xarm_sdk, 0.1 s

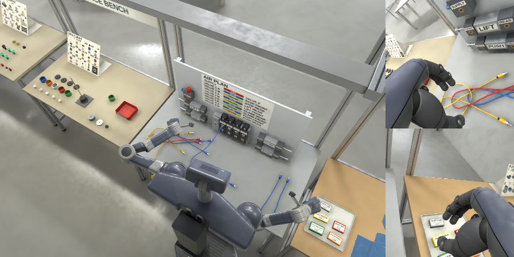R 407 -453 1101, 32 8 -94, 77 -60 21, 27, tips 15 26 125, 23 68 125, 6 68 125, -10 40 66, -21 39 60. L 410 450 1158, 3 4 -100, -72 -69 -5, 50, tips 15 -15 125, 24 -80 126, 7 -79 126, -10 -40 66, -21 -39 59. Base. Camera -348 -264 2748, 43 33 -84, 54 -84 -6
right.set_servo_cartesian([407.4, -453.0, 1101.4, 167.2, -14.7, 55.5])
right.set_gripper_position(241)
right.move_thumb(15.0, 25.8, 124.6)
right.move_index(23.4, 67.7, 125.2)
right.move_middle(6.5, 68.2, 125.3)
right.move_ring(-9.8, 40.0, 65.9)
right.move_little(-21.4, 38.7, 59.7)
left.set_servo_cartesian([410.1, 450.2, 1157.9, -177.0, 0.4, -46.2])
left.set_gripper_position(441)
left.move_thumb(14.6, -14.6, 124.8)
left.move_index(24.1, -79.6, 125.8)
left.move_middle(6.8, -79.1, 125.6)
left.move_ring(-9.8, -40.0, 66.1)
left.move_little(-21.2, -39.3, 59.4)
base.move(0.0, 0.0, 0.0)

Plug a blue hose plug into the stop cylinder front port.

right.set_servo_cartesian([407.6, -452.1, 1101.8, 167.2, -14.7, 55.5])
right.set_gripper_position(239)
right.move_thumb(14.9, 25.2, 124.5)
right.move_index(23.6, 68.2, 125.6)
right.move_middle(6.5, 68.3, 125.3)
right.move_ring(-9.9, 39.9, 65.8)
right.move_little(-21.2, 38.6, 59.7)
left.set_servo_cartesian([408.0, 423.2, 1142.1, -177.0, -0.4, -50.0])
left.set_gripper_position(386)
left.move_thumb(14.6, -20.6, 124.8)
left.move_index(24.1, -73.1, 125.8)
left.move_middle(6.8, -72.6, 125.6)
base.move(-0.1, 0.0, 0.0)
